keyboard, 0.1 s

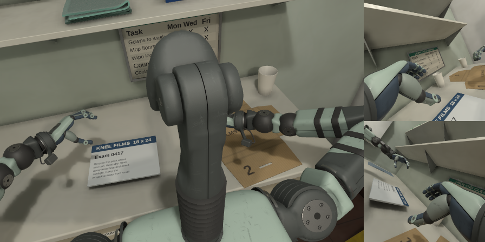R 24 597 607, -72 70 2, -63 -65 42, 64, tips 13 1 104, 18 78 105, 3 78 105, -10 78 102. L -315 536 569, 68 62 39, -13 63 -77, 64, tips 13 -1 104, 18 -78 105, 3 -78 105, -10 -78 102. Base. Camera 737, -4 67 74, 100 7 0

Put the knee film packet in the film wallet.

R> a12 i1 q2 l1 L> a5 f4 s1 i2 e3 j1
